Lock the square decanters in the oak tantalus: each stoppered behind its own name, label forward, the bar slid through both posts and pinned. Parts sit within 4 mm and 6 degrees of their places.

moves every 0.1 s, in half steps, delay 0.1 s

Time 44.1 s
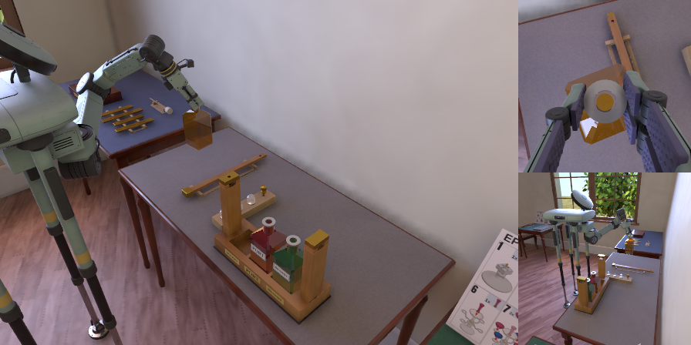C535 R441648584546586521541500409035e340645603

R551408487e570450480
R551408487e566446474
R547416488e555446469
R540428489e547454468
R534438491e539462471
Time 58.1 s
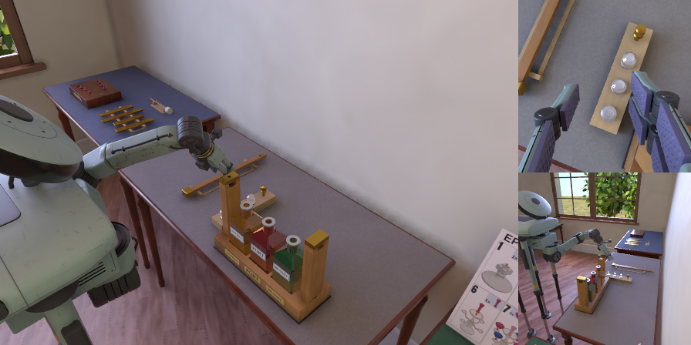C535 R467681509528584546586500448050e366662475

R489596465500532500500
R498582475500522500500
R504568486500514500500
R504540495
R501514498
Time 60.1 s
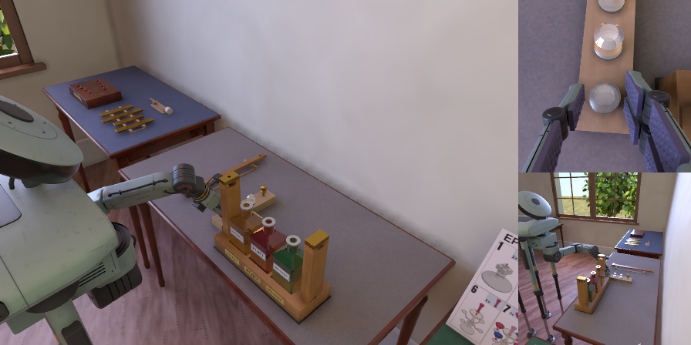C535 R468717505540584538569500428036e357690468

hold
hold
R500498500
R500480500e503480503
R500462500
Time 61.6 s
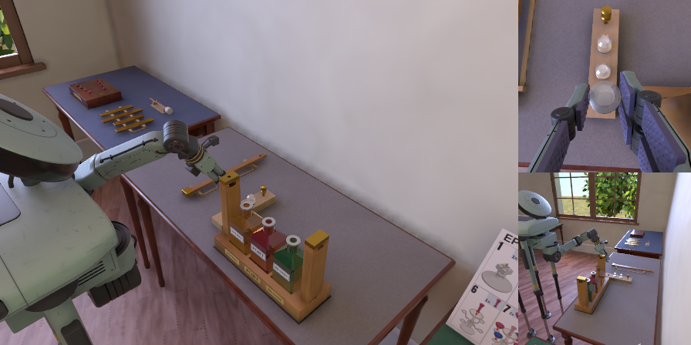C535 R467678502540584537568500427029e361666473

R517398475500504500500e530434506
R523404466500504500500e537434505
R531424454500504500500e538440503
R538446447e538448503
R549468436500504500500e543456506
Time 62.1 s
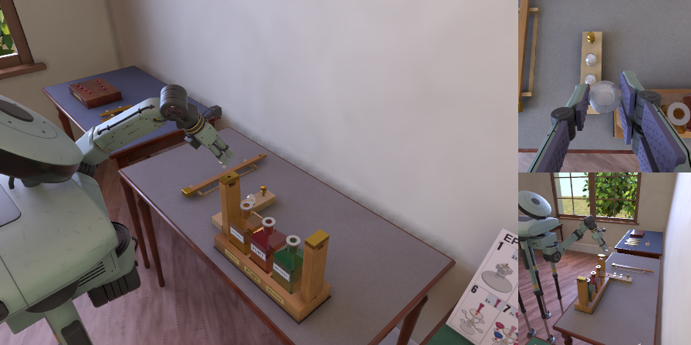C535 R472651493541584535565500424029e370647474

R559486423500506500500e548458505
R564502417e551462507
R564514417501504498500e554466506
R564522417501506498500e561474509
R565530415500506500500e580494522
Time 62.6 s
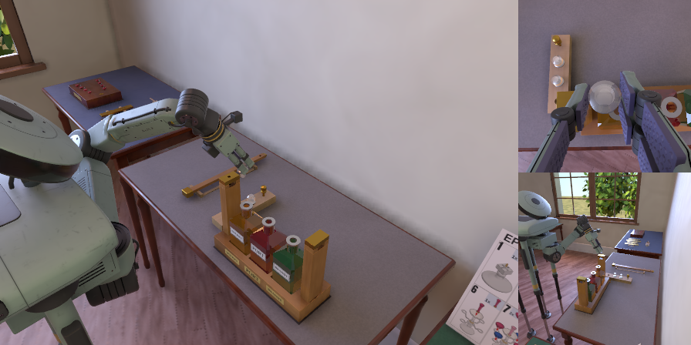C535 R488648473543584534562500422029e384636475

R564532419498504499500e585496520
R563534420498504499500e591498516
R562534418500506500500e600500511
R564534419e608508508
R563534420501504498500e608510501
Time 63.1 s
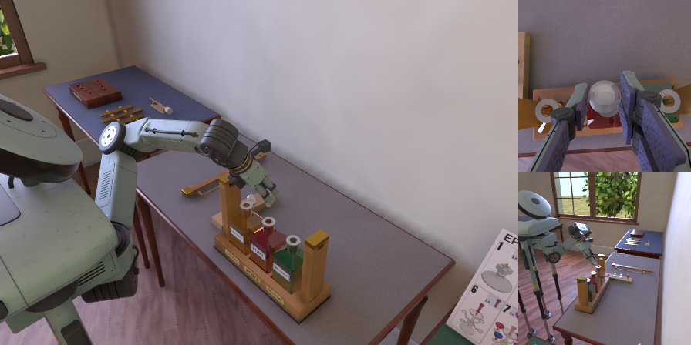C535 R506657450544584532559500419029e408634479

R559534425501506498500
R542532444
R527528462498502499500
R513516484
R503506497
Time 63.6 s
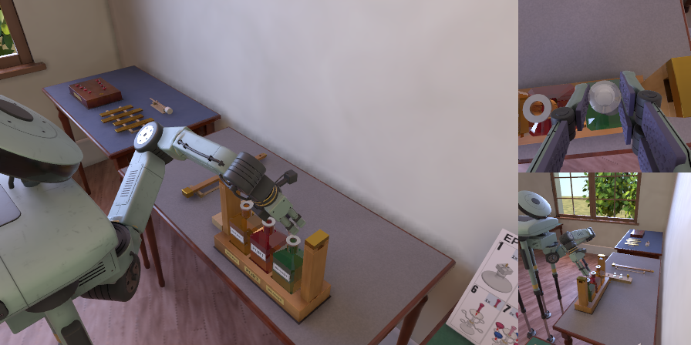C535 R519666433545583531556501417029e430634477

hold
hold
R498502499
R498506499497500501500
R500508500
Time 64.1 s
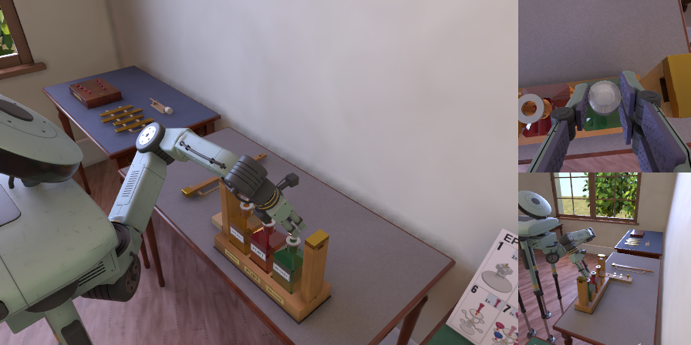C535 R520667432545584531556500417029e431634477

R499510502
R500510500
R500510500
R500510500
R500510500
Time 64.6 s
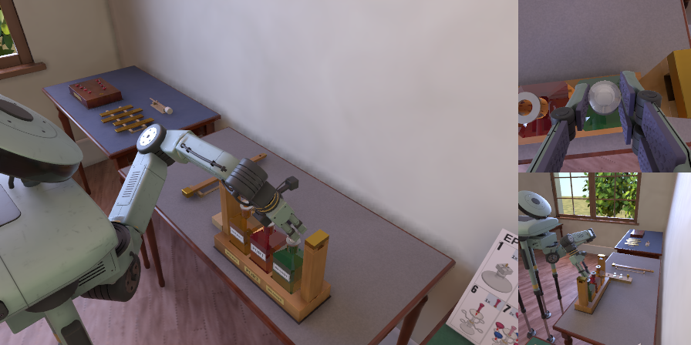C535 R520670432545584530556499417029e431636478

R500510500
R500510500
R500510500
R500510500
R500510500
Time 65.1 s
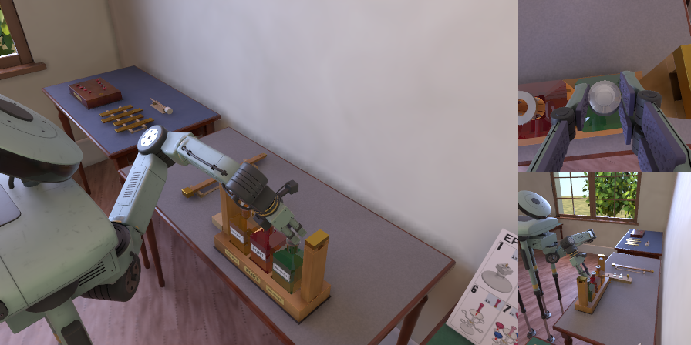C535 R520673432545584530556499417029e431637479

R500510500e496498500
R500506500
hold
hold
R500504500499500502518
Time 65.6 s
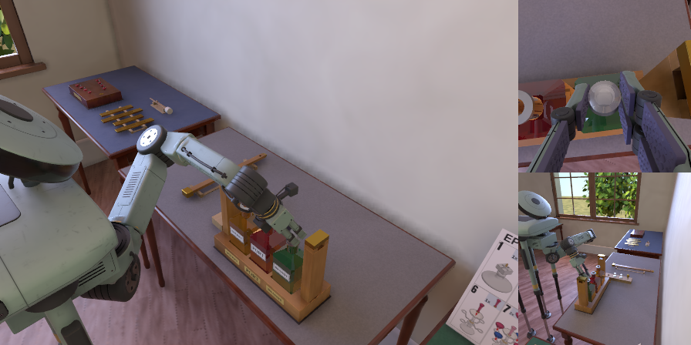C535 R520674432545584530556499417029e431637479

hold
hold
hold
hold
hold
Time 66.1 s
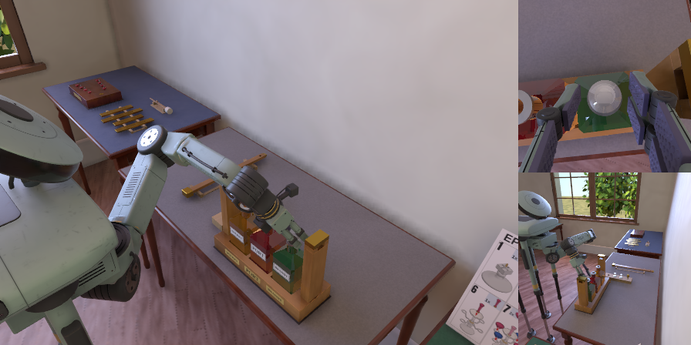C535 R520675432545584530556500417047e431637479

R494486498
R488462493
R480450496
R474450504
R471460522
